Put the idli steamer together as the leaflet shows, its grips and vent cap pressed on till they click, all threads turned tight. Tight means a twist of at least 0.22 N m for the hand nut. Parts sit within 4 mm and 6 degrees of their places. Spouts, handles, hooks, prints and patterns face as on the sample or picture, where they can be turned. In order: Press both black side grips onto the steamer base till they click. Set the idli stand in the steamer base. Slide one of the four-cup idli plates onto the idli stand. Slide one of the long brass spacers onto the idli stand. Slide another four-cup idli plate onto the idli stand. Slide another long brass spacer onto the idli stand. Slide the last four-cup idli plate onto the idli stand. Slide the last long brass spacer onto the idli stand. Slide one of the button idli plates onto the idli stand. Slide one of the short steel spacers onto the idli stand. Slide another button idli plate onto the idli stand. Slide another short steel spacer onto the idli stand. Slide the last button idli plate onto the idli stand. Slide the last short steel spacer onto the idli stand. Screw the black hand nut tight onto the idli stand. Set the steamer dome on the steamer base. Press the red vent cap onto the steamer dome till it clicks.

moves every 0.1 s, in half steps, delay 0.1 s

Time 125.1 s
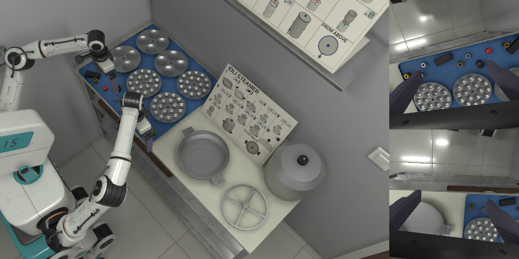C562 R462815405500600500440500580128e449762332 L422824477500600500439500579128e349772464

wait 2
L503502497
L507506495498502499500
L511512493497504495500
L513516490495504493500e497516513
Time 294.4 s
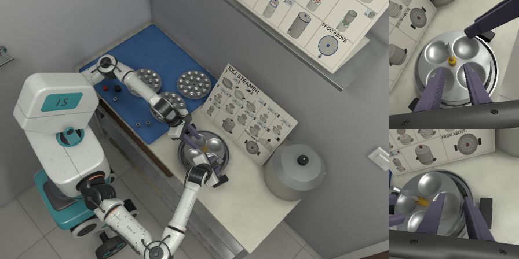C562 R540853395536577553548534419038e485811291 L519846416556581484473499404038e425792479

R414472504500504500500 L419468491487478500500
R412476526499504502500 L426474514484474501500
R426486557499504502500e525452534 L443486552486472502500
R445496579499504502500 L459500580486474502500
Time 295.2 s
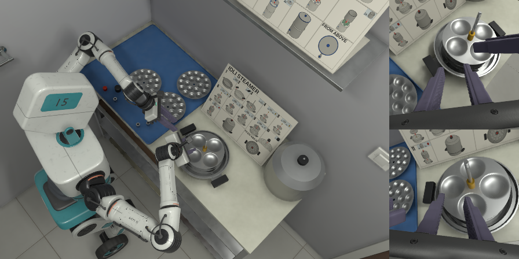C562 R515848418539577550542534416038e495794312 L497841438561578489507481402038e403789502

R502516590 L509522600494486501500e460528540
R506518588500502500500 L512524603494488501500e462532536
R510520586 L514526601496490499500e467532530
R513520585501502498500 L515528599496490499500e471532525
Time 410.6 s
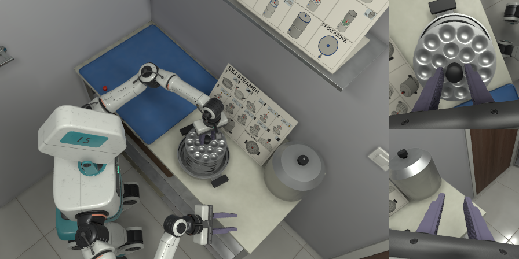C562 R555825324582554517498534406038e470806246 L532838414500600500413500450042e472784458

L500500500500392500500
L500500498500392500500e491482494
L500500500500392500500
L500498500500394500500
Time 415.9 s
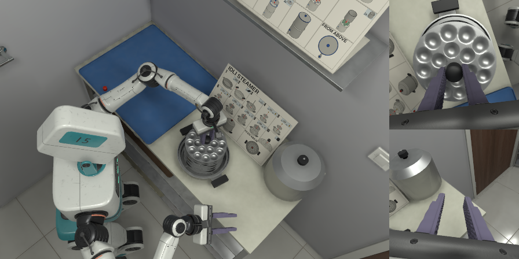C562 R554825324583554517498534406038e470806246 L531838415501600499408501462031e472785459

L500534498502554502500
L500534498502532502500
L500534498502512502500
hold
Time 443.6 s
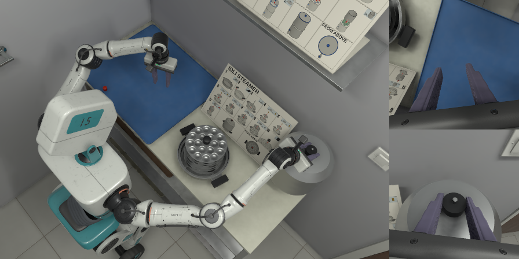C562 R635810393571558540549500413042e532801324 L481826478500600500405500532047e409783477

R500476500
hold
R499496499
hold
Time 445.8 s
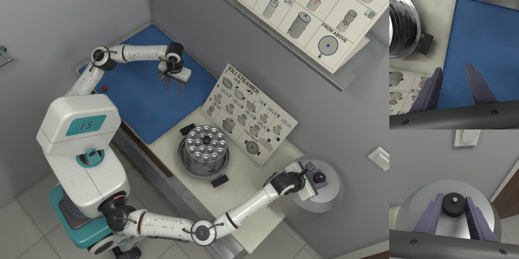C562 R637806362576557529536500407042e525798310 L495826467500600500411500545047e424783476

hold
hold
R473486512500498500500
R447478527500494500500
R425466540501492498500
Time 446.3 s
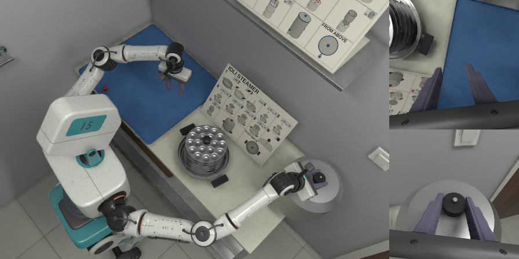C562 R633805363576558530537500407042e524798306 L496826467500600500411500545047e424783476

R412462545501490498500
R407460549501490498500
R409458550501490498500
R409458550500490500500
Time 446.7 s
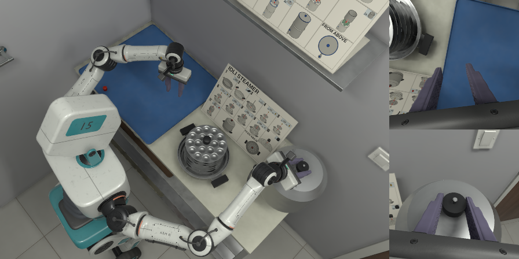C562 R617799372574557535542500409042e522797301 L495826467500600500411500545047e424783476

R407456549500488500500
R407456549501488498500
R407456549501490498500e492474504
R407458551501490498500e491470508
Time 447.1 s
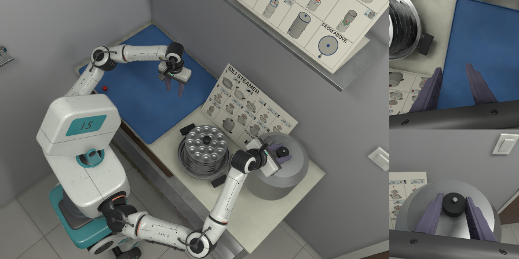C562 R597790383571558540549500413042e521794301 L495826467500600500411500545047e424783476

R407458551501490498500
R407462549500490500500
R407464549500490500500
R406468550501488498500
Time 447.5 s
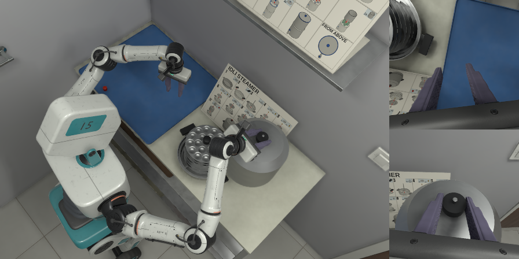C562 R574781395568558545556500417042e519786305 L495826467500600500411500545047e424783476

R406470550501488498500
R404474549501490498500
R404478549501490498500e487466528
R407486549501490498500e486468527
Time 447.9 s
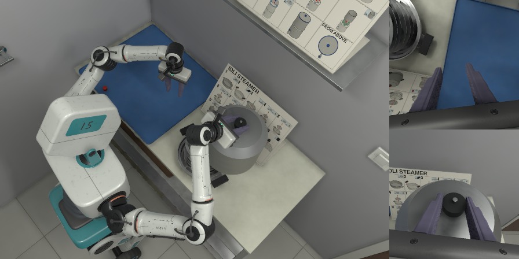C562 R556777405564558550561500421042e517781310 L495826467500600500411500545047e424783476

R412496545500490497500e487474528
R430520536500490497500
R450542524
R473560512
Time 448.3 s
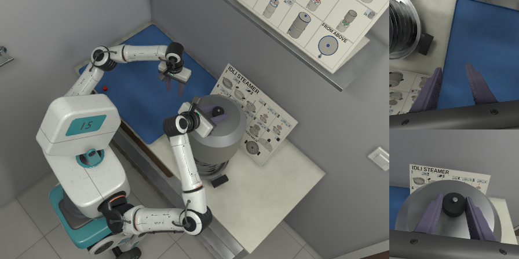C562 R537777415561557555567500426042e515776315 L495826467500600500411500545047e424783476

R486568504501498498500
R493570499
R497570495500500500500
R498568496500500500500
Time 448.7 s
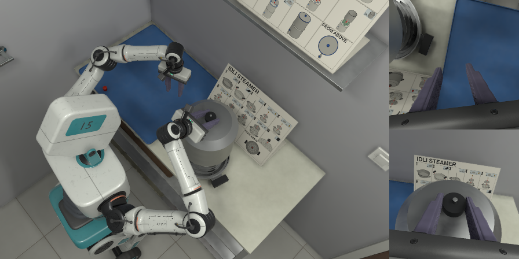C562 R533794417561555557568500427042e519784313 L495826467500600500411500545047e424783476

R497570497501500498500e510524485
R497568497
R497564497500500500500
R497550497500500500500
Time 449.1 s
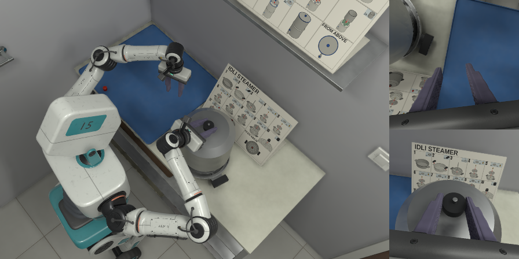C562 R533811416562554557568500427042e522790310 L495826467500600500411500545047e424783476

R497536497
R497524497
R497516497
R497510497
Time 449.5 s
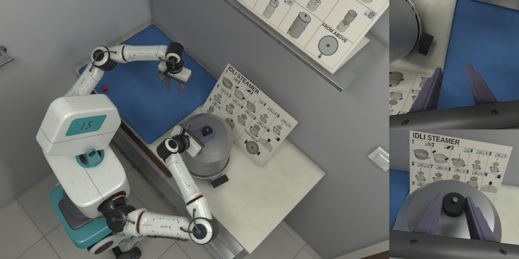C562 R533819416562554557568500427042e523793310 L495826467500600500411500545047e424783476

R497506497501500498500
R497504497
R497504497500500500500
R502504501497500503500
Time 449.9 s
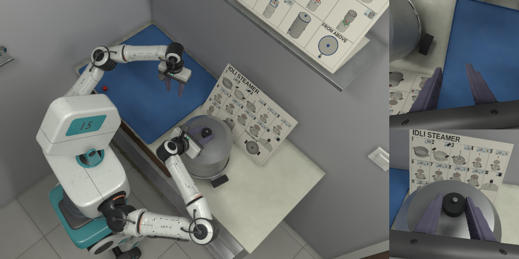C562 R532822416562554557568500427042e523794310 L495826467500600500411500545047e424783476

R505504504497500503500
R505504507499500502500
R506504505499500502500
R502502504
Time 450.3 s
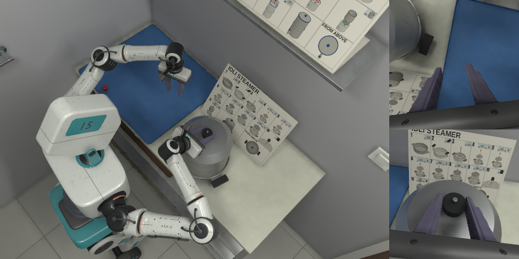C562 R533823417561556556568500427042e524794311 L495826467500600500411500545047e424783476

hold
hold
hold
R502500501500500500522
hold
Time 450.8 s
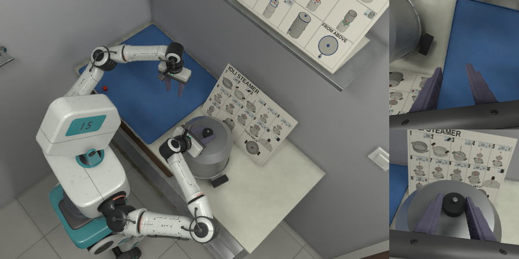C562 R534824417560557556568500427042e524794311 L495826467500600500411500545047e424783476

hold
hold
R498504499
hold
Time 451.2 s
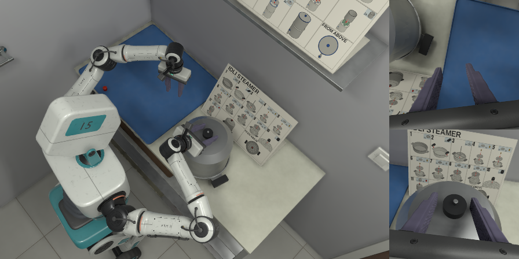C562 R534823417560557556568500427064e524794312 L495826467500600500411500545047e424783476

hold
hold
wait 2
R502502501
hold
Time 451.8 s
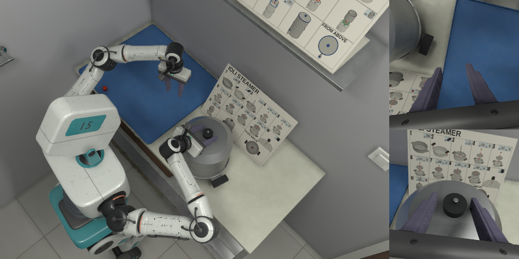C562 R534824417560557556568500427064e524794312 L495826467500600500411500545047e424783476

hold
hold
R486488486e493486489
R470474471
R459464462
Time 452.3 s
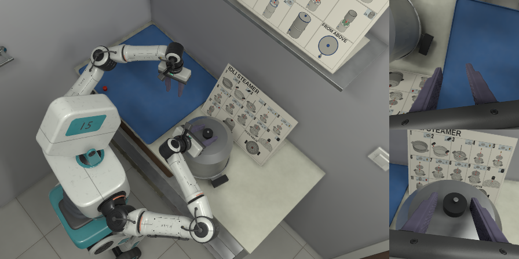C562 R533823416560557556568500427064e523793311 L495826467500600500411500545047e424783476

R457462461
R465468470
R478478480
R490490490
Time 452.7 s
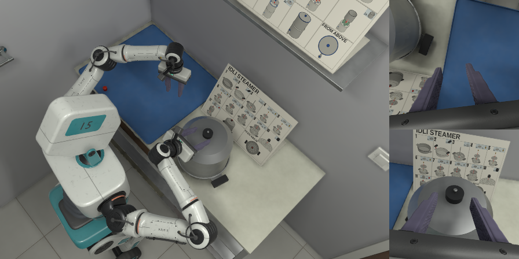C562 R524815408560557556568500427064e521789306 L495826467500600500411500545047e424783476

hold
hold
B499500500
B490500500
B477500500
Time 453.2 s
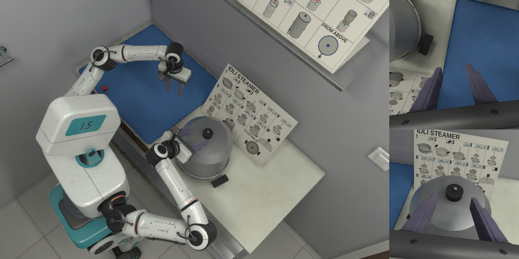C562 R523814407560557556568500427064e520789306 L495826467500600500411500545047e424783476

B466500500
B465500500
B476500500
B491500502
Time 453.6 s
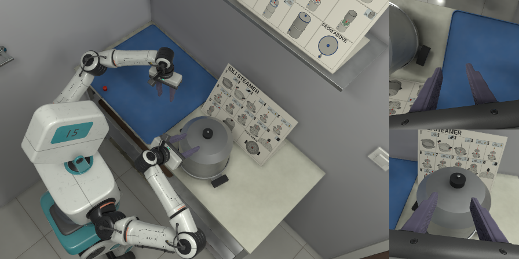C562 R512814399560557556568500427064e510789298 L485826459500600500411500545047e414783469

B501500513
B503500530
R497500503 L497500503 B501500545
B500500556
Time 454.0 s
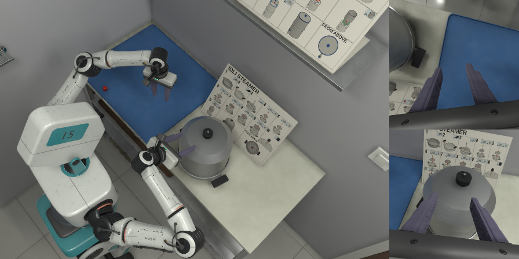C562 R509814403558557558571500430064e511789302 L479826462500600500409500541047e408783468

L497500500 B500500563
R501500501 B500500564
B499500560
B499500550
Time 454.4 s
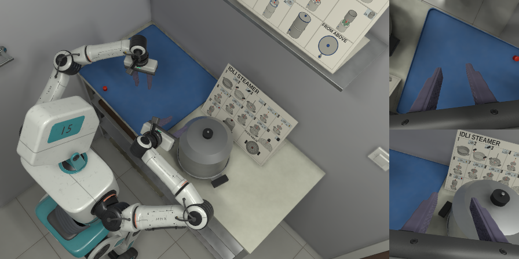C562 R497814427544557569584500446064e520789331 L455826478500600500402500521047e382783468

B500500536
B500500519
R502500499 L503500501
R502500496 L503498498
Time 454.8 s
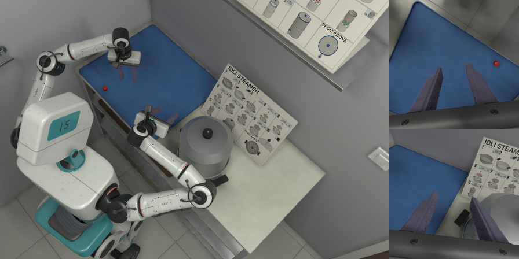C562 R490814436538557573589500454064e522788340 L444826483501600500401501512047e374783467

R501500497
R500500500
hold
hold
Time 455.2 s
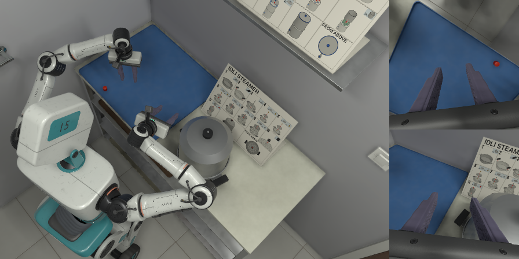C562 R490814435538557573589500454064e522789339 L444826482500600500401500512047e375783467

hold
L485520509494498501488
L466542521488498500500
L452560532484498500500
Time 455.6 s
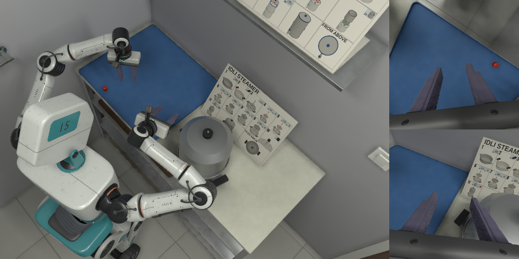C562 R491814435538557573589500454064e522789339 L442829484500600497401500511045e374784468

L443568537479496501500
L439574538478496502500
L439574538478496502500
L440572539478496502500
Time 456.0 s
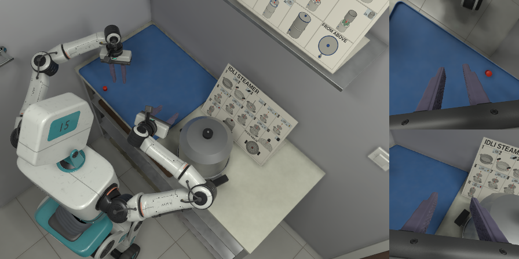C562 R490814435538557573589500454064e522789339 L428846493500598480400501508035e361797476

L440572539479496504500
L440574539479496504500
L440572539479496501500
L443568537482498502500
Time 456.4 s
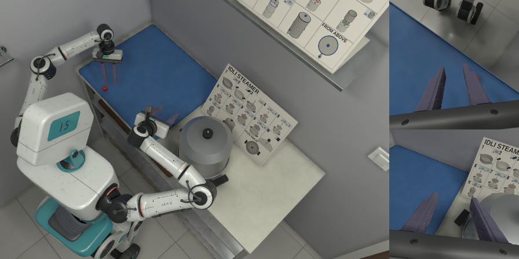C562 R490814435538557573589500454064e522789339 L416861500499594465400501505035e358805479

L447562532483498503500
L462546523487498501500
L475530517491498501500
L489514509
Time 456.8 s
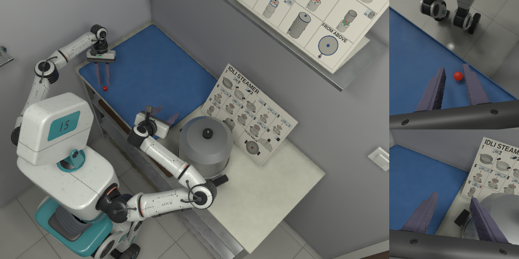C562 R490814435538557573589500454064e522789339 L405873507499588453400501503035e359815480

hold
hold
hold
hold
hold
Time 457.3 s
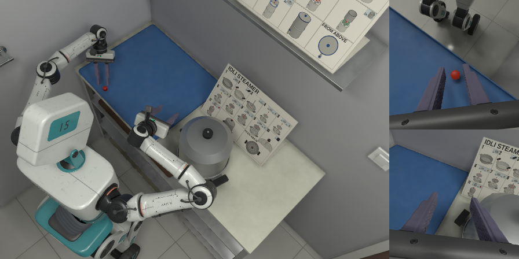C562 R490814435538557573589500454064e522789339 L405874507499588453400500503035e360815480

hold
L501500502
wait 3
L500516500
L500534500500498500500
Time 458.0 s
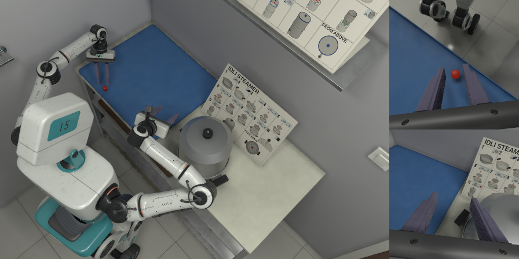C562 R490814435538557573589500454064e522789339 L405874508499588453400500503035e360815480

L501542502
L501540502
L502532499
L500522500
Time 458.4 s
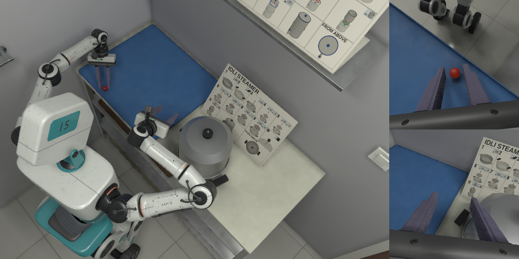C562 R490814435538557573589500454064e522789339 L405882508499588453400500502035e360819480

L500510500
hold
L500500500
L500500500500500500465
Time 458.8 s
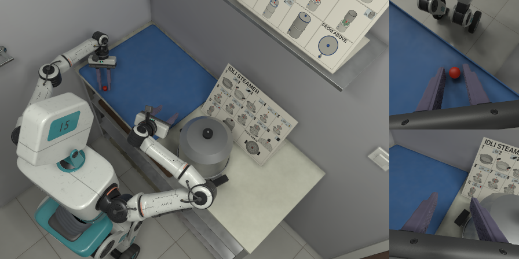C562 R490814435538557573589500454064e522789339 L405885508499588453400500502035e360820480

hold
L500500500
hold
hold
hold
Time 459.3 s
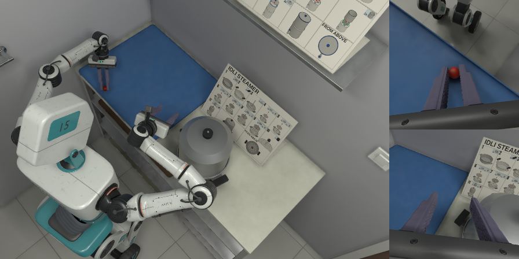C562 R490814435538557573589500454064e522789339 L405885508499588453400500502020e360820480

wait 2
L500474500
L500452500
L500450500
L500462500
